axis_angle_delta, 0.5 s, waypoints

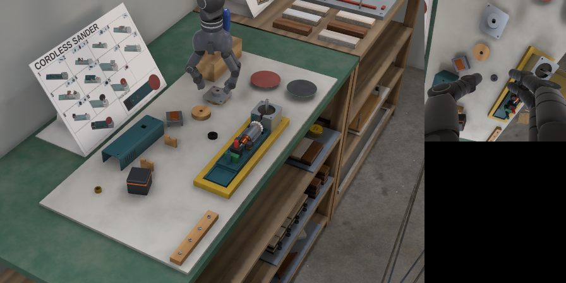R 724 -299 155, -4 3 -100, -100 -5 4, 54, tips 0 -39 177, 15 37 178, -15 37 178. Base. Camera 438 1167 1158, 15 -76 -63, -98 -19 0

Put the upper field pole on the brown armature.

position: 11.1 1.3 -4.4; rotation: -0.12 -0.16 0.98 14.5; thumb: 0.0 0.0 0.0; index: 0.0 0.0 0.0; middle: 0.0 0.0 0.0
base: 0.0 0.0 0.0
